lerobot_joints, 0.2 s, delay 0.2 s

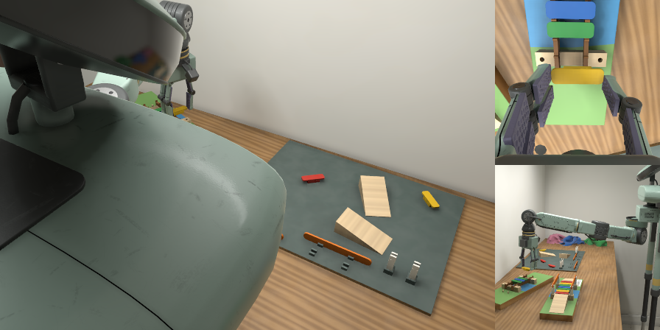R joints -57 101 85 47 88 99 123, 793 389 113, 2 6 -100, 93 -37 0, 57. Torso joints 618. Base. Camera -31 -273 693, 71 38 -60, 49 -87 2
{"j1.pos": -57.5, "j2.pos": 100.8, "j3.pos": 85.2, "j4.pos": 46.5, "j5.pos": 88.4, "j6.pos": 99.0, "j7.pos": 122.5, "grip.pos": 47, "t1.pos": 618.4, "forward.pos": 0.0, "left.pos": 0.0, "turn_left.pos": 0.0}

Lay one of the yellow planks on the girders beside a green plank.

{"j1.pos": -56.4, "j2.pos": 99.3, "j3.pos": 86.6, "j4.pos": 41.8, "j5.pos": 89.8, "j6.pos": 96.9, "j7.pos": 126.7, "grip.pos": 40, "t1.pos": 618.4, "forward.pos": 0.0, "left.pos": -0.3, "turn_left.pos": 0.0}
